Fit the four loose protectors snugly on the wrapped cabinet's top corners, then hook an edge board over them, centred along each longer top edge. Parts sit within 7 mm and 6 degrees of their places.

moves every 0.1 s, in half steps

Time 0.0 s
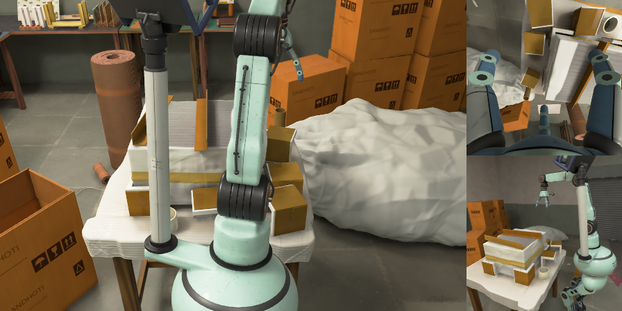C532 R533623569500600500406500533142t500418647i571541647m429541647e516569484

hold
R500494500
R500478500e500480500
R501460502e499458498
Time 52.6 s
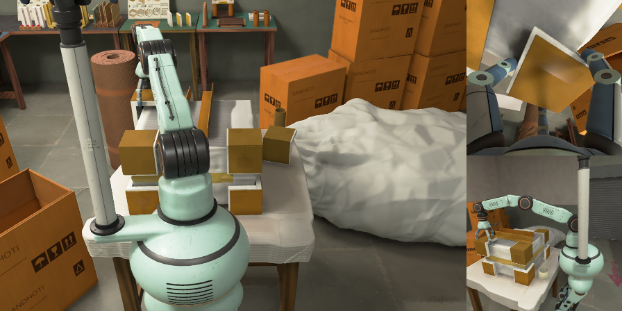C532 R414676646500600500400500497119t500444648i566532648m435533648e442608564

hold
R514506490
R528512480
R529510478
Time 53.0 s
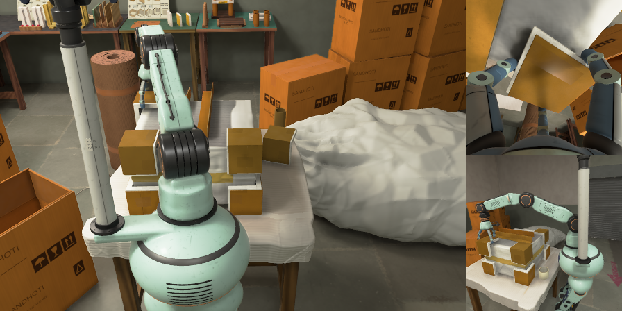C532 R418678644500600500400500496119t500444648i566532648m435533648e444603563

R522508482
R511512489
R505514496
R503512497m521495504
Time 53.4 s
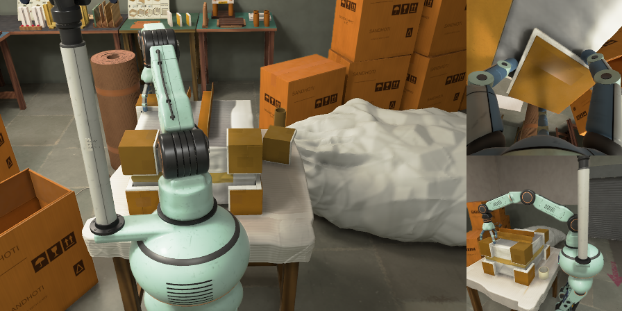C532 R420680642500600500400500497119t500445648i565533648m434534648e446599561

Ri482494503m519494504
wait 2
Ri483494503m519493504
R504502499t500492500i491499502m511497503
R504500499t500478499i505507498m498505499
R502498499t500467494i513512494m489510495
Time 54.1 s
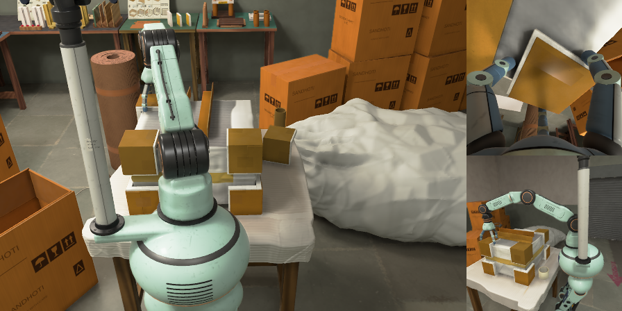C532 R420680642500600500400500497127t500436648i565535648m431535647e446598561

R500492500t500474493i514512492m489511493
R500482500m490509494
R500462500i505503497m496504497
R502444499t500498499
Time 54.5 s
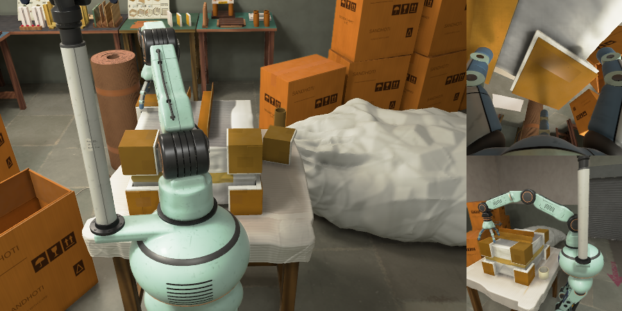C532 R421675642500600500400500496142t500410642i579546641m420546641e446597560

R509434489m501500500
R520434476
R542446456
R558464439
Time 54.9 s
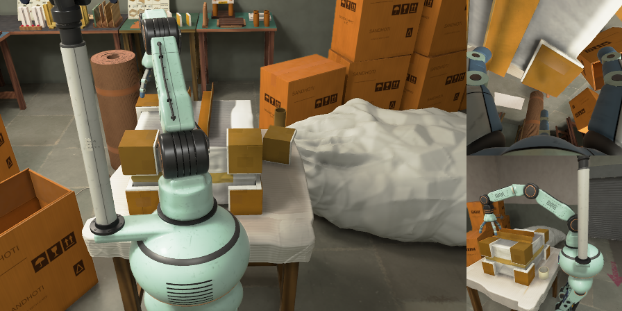C532 R426662636500600500400500496142t500409641i579546641m421546641e450586554

R561484434
R556496439
R542502456
R530502471
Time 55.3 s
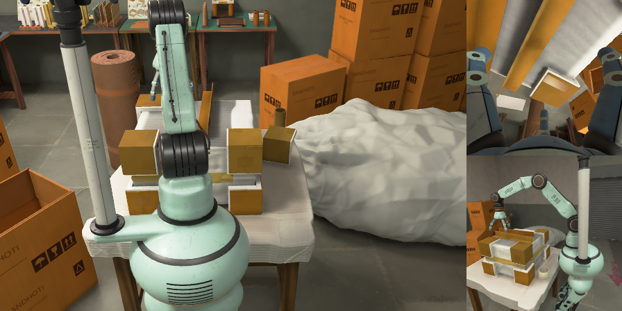C532 R438660624500600500400500496142t500409641i579546641m421546641e456573543

R515500486
hold
R500502500
hold
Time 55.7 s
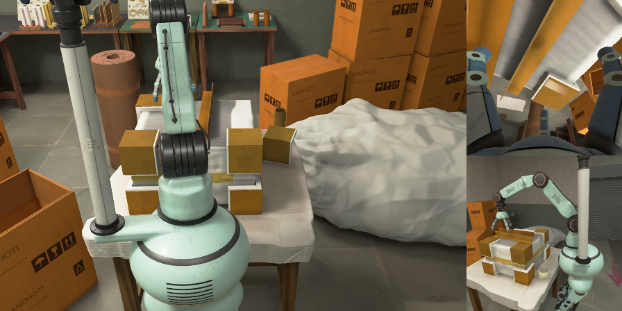C532 R440660622500600500400500496142t500409641i579546641m421546641e457572541

R500500500
B498500502
B496498506
B493497510
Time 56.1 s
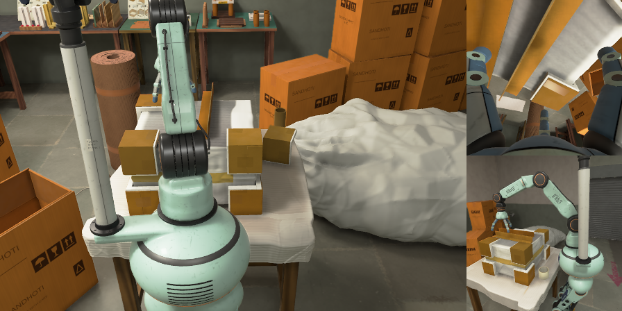C532 R439660621500600500400500496142t500409641i579546641m421546641e457572541

B491495515
B488494519
B486492524
B483491528
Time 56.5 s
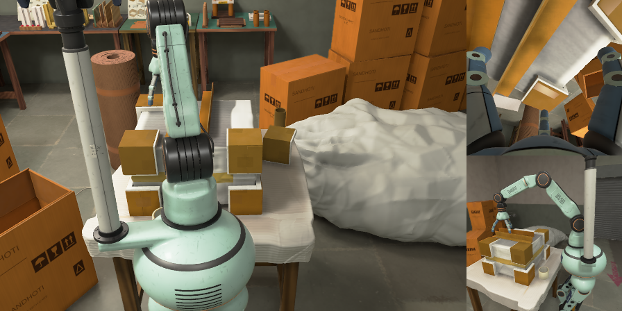C532 R434660614500600500401500490142t500409641i579546641m421546641e457572535

B481489532
B478488536
B476487540
B474485543
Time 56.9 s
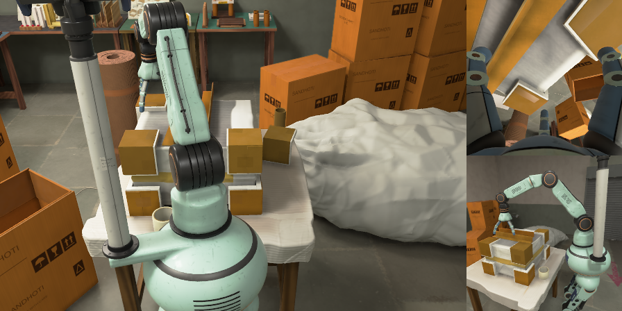C532 R427660601500600500402500479142t500409641i579546641m421546641e458572525

B471484548
B469483551
B467481554
B466480557
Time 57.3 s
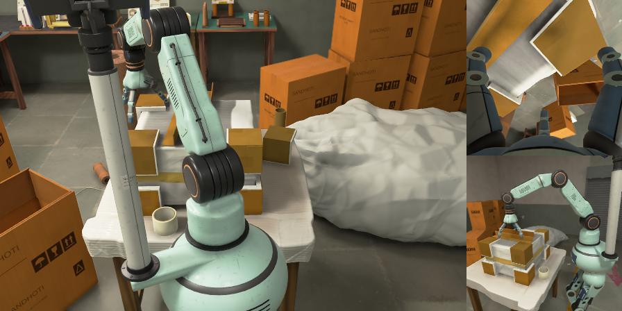C532 R418660581500600500407500464142t500409641i579546641m421546641e461572510

B464479561
B462477565
B460476567
B459476569
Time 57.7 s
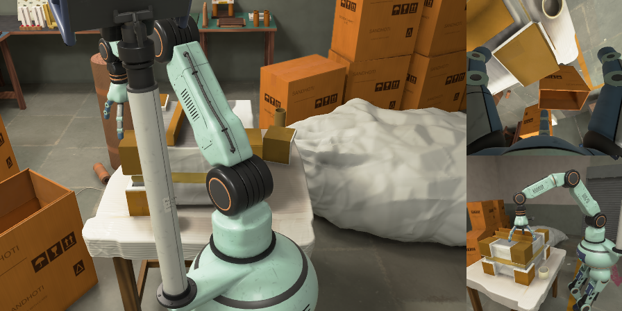C532 R412660554500600500415500447142t500409641i579546641m421546641e468572493

B458475571
B456474574
B454472578
B453472579
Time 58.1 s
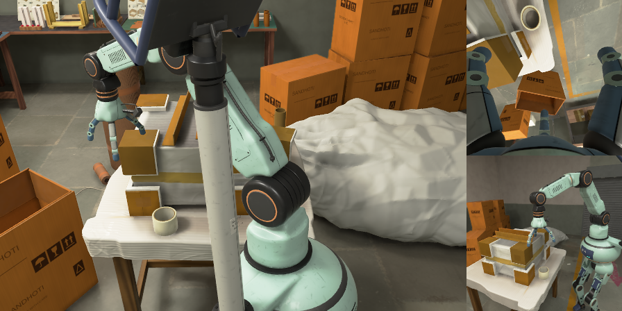C532 R412660522500600500429500429142t500409641i579546641m421546641e479572475

B452471580
B452471581
B451470583
B451470585
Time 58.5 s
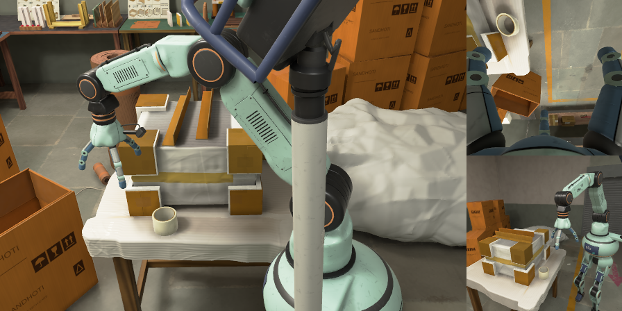C532 R420660487500600500449500414142t500409641i579546641m421546641e497572459

B451470584
B450469585
B450469585
B449468587
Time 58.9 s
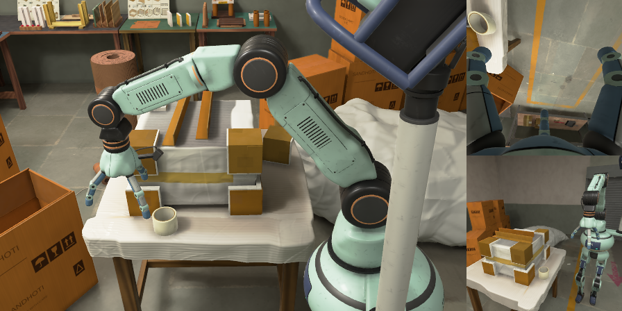C532 R437661455500600500473500404142t500409641i579546641m421546641e519572448

B449469586
B449470585
B450469586
B450469585
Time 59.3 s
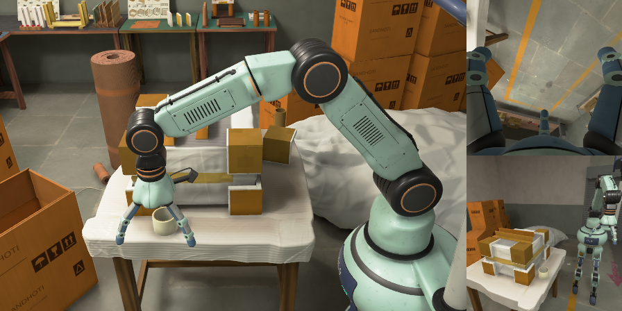C532 R463660428500600500499500400142t500409641i579546641m421546641e544572442

B450469585
B451470583
B452471582
B453472580
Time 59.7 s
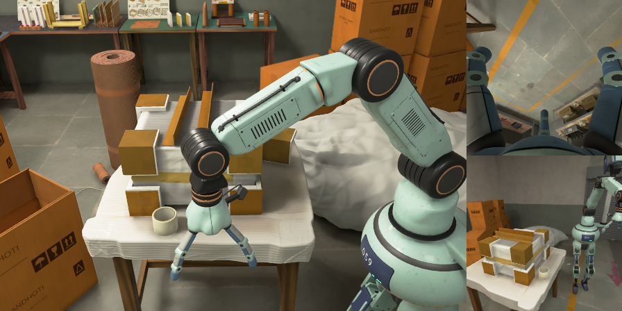C532 R494660409500600500525500403142t500409641i579546641m421546641e568572443

B453472579
B455473576
B456473575
B457474573
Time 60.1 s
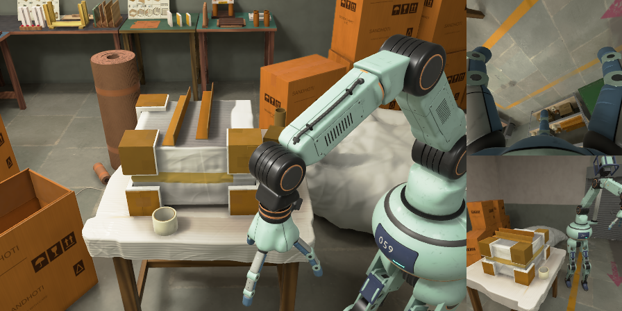C532 R525660398500600500547500412142t500409641i579546641m421546641e590572449

B459476569
B460476568
B462478564
B463479562
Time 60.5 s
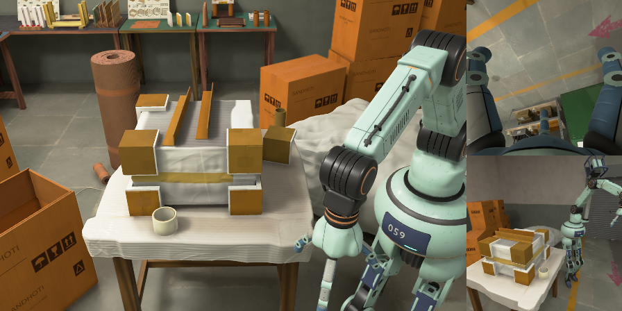C532 R554660396500600500564500423142t500409641i579546641m421546641e607572459

B465480558
B467481555
B469482551
B471484548
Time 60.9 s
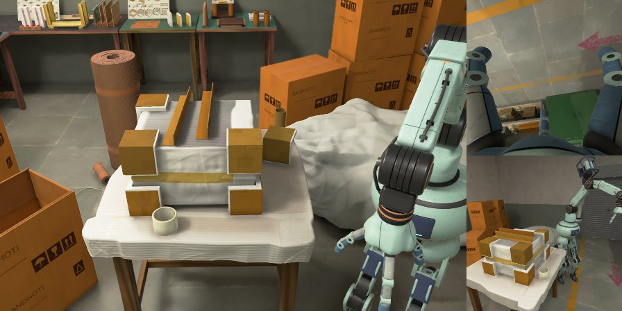C532 R578660398500600500576500435142t500409641i579546641m421546641e619572470

B473485544
B476486540
B478488537
B481490533
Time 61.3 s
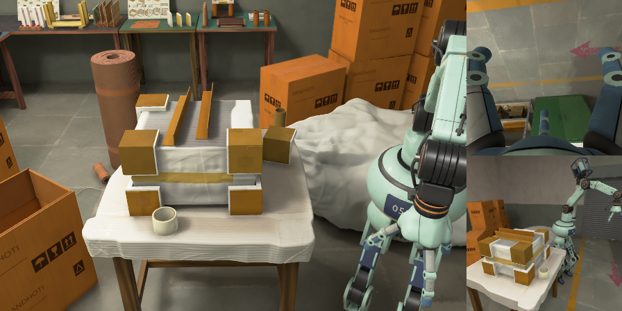C532 R595660403500600500584500445142t500409641i579546641m421546641e627572479

B483491529
B485492524
B487493520
B490495516
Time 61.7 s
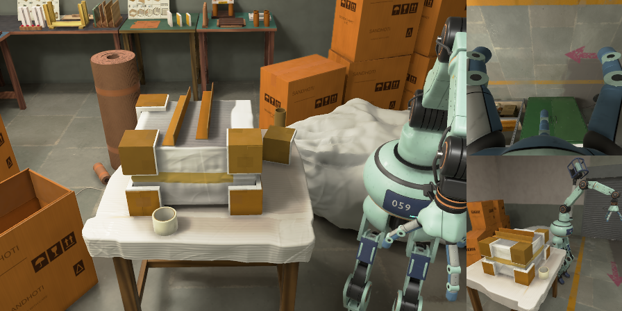C532 R606660407500600500588500452142t500409641i579546641m421546641e632572485

B494497511
B496498507
hold
hold
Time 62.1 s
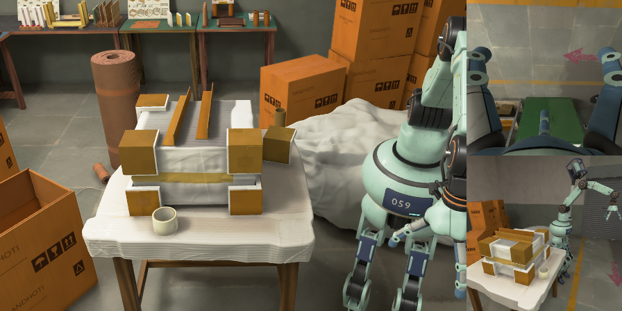C532 R609660408500600500589500454142t500409641i579546641m421546641e633572486

hold
hold
hold
hold
B499499499
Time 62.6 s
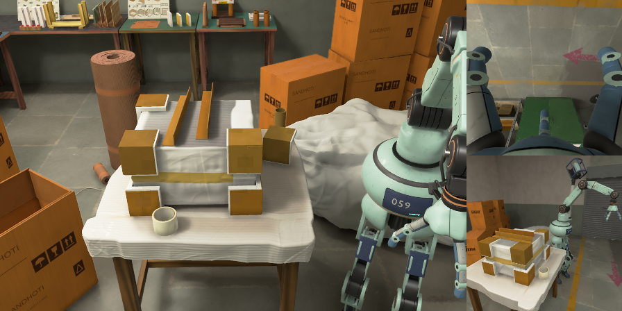C532 R609660408500600500589500454142t500409641i579546641m421546641e633572486

B498496496
B496490491
B493485487
B490481483
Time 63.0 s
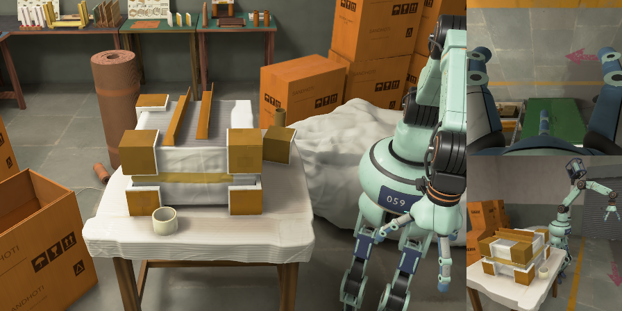C532 R601661413500600500587500451142t500409641i579546641m421546641e629572490

B488477479
B486473475
B485470473
B483467470
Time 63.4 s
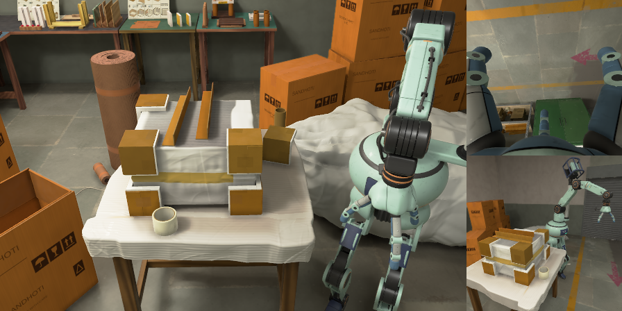C532 R583660428500600500583500445142t500409641i579546641m421546641e617572502

B482466469
B481464467
B481464467
B482465468
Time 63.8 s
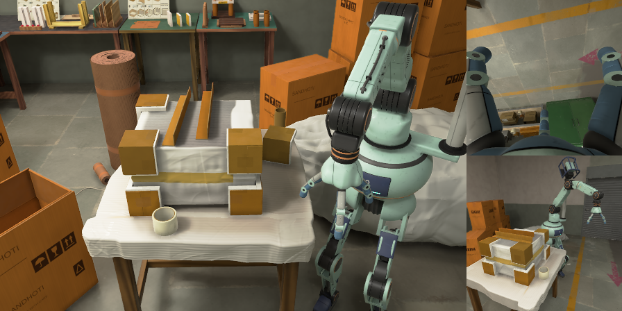C532 R561660450500600500577500437142t500409641i579546641m421546641e603572519

B482465468
B483467469
B484469471
B485471474
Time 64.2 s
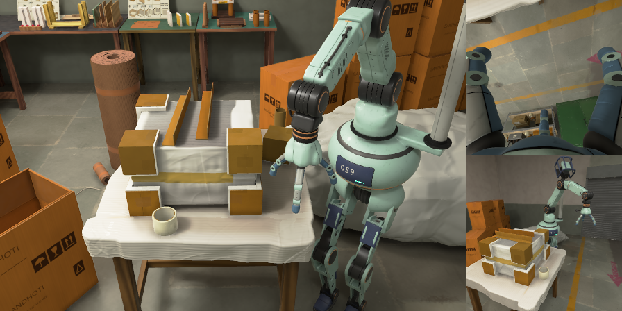C532 R543660471500600500571500430142t500409641i579546641m421546641e591572537

B487474477
B489478480
B492483485
B494488489
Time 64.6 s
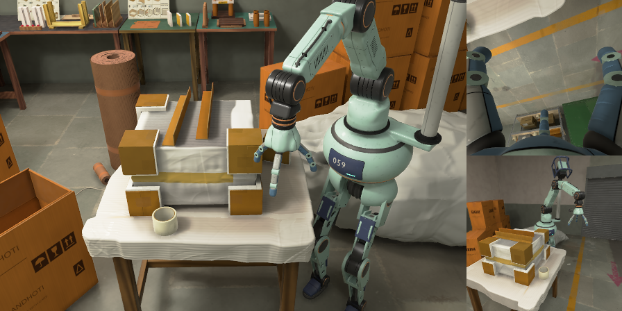C532 R533660485500600500567500426142t500409641i579546641m421546641e584572550

B496493493
hold
hold
hold
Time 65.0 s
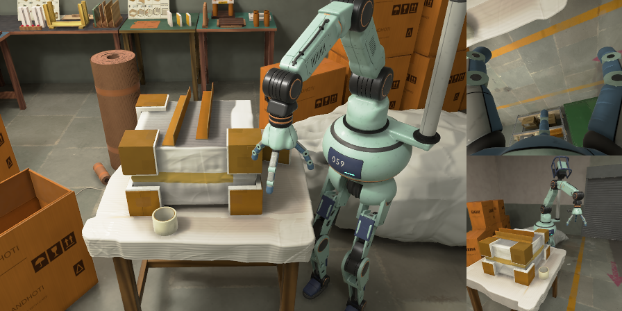C532 R532660487500600500567500426142t500409641i579546641m421546641e583572552

hold
hold
hold
hold
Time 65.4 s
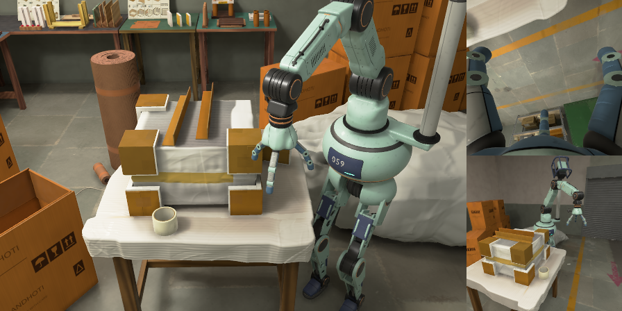C532 R532660487500600500567500426142t500409641i579546641m421546641e583572552

R501502504500502500500t500499499i501500499m499500499
R503504528500512500500t500494496i505502496m495503496
R507508556500522500500
R512512584500536500500m496502497
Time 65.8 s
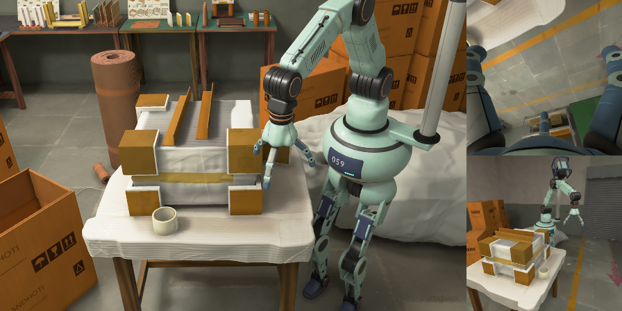C532 R533662495500600500557500418142t500404638i583548638m417548638e584569556

R515514600500546500500
R514512606500550500500
R515512608502552499500
R515510608502552499500
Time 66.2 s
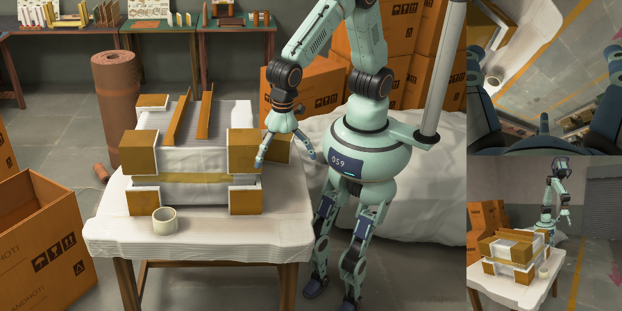C532 R536665519500600499522499402142t500403637i584548637m416548637e590560569

R515508610502552499500
R517506607502550499500
R516506605502550499500
R517504607502552499500
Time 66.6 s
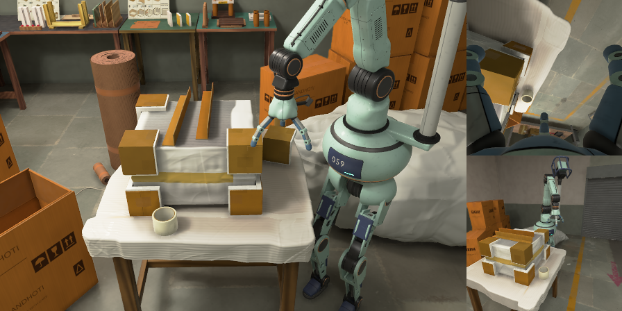C532 R539667542500600499483499401142t500403637i584548637m416548637e597554581

R517504607502552499500
R519504609502550499500
R521506606502550499500
R518512605502550499500
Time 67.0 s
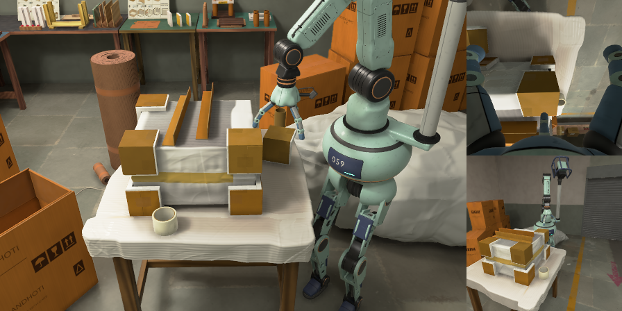C532 R543668566500600499446499416142t500403637i584548637m416548637e605551589

R518520603502550499500
R515528602502550499500
R513534602504552499500
R510542599504550499500
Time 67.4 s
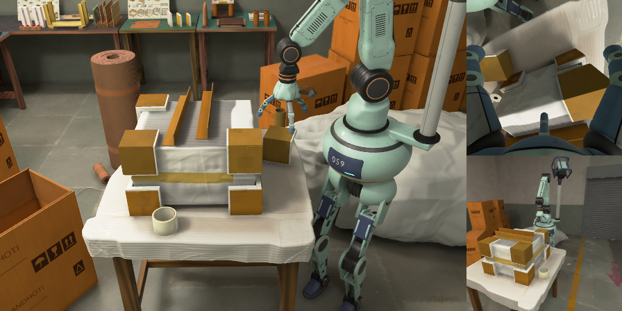C532 R547675589500600499418500443142t500403637i584548637m416548637e608550593

R508548597502550499500
R505550596502550499500
R503554596502546499500
R503556595502528501500
